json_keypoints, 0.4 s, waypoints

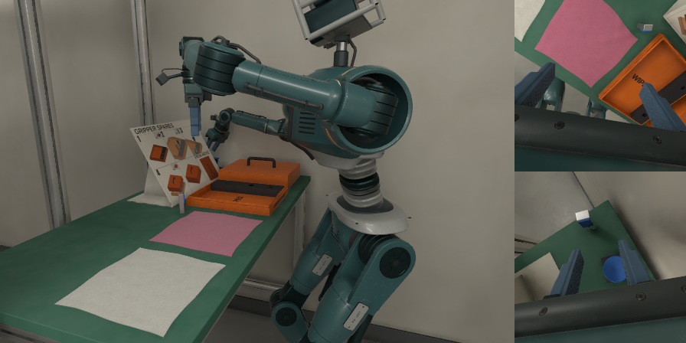R 390 -742 108, 41 -39 -82, -70 -71 -1, 46. L 413 -56 286, 0 0 -100, 0 -100 0, 110. Base. Camera 359 868 389, -12 -96 -24, -99 12 0
{"right": {"points": [340.7, -695.4, 206.8, 413.5, -718.4, 108.4, 366.9, -765.8, 107.5]}, "left": {"points": [412.8, -56.1, 406.2, 412.8, -121.1, 286.2, 412.8, 8.9, 286.2]}, "base": [0.0, 0.0, 0.000]}

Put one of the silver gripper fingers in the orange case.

{"right": {"points": [390.7, -720.9, 176.1, 464.3, -742.5, 78.0, 418.3, -790.5, 76.7]}, "left": {"points": [413.0, -55.9, 406.0, 413.0, -120.9, 286.0, 413.0, 9.1, 286.0]}, "base": [-0.2, 0.1, 0.000]}
